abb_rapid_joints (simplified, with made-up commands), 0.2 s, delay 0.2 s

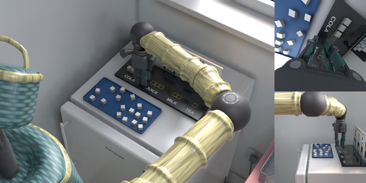R joints 93 13 80 85 93 81 -29, 772 136 909, 1 -1 -100, 98 19 1, 24. Torso joints 648. Base. Camera -217 -559 2236, 53 38 -76, 59 -81 0
MoveAbsJ [92.5,12.8,80.2,84.9,92.6,81.2,-29.4], v10, fine, tool0;
g_MoveTo 23.8;
Set_torso [648.5];
Set_base [0.0,0.0,0.0];

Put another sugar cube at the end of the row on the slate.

MoveAbsJ [93.3,20.5,79.6,98.5,91.4,81.0,-44.7], v300, fine, tool0;
Set_torso [644.1];
Set_base [0.2,0.0,0.0];
